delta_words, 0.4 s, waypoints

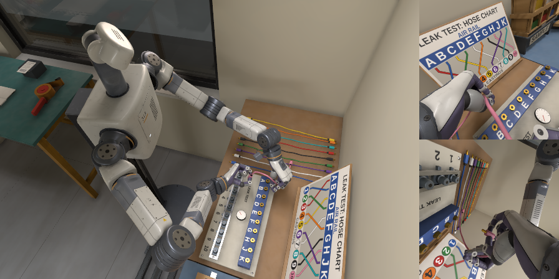R 99 1039 547, 96 28 -7, 7 0 100, 0, tips 18 37 103, 21 58 109, 6 46 62, -10 44 56, -22 42 51. L 182 1063 500, -25 93 -29, -76 0 65, 0, tips 13 -40 125, 18 -48 125, 6 -45 63, -10 -43 56, -22 -41 51. Base. Camera 1203, -7 81 58, 100 8 0

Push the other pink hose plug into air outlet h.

R right 0 close 1t502511496i500488492m500500499r500500500l500500500 L right 0t503489497i501510496m500500500r500500500l501500501 B500500433
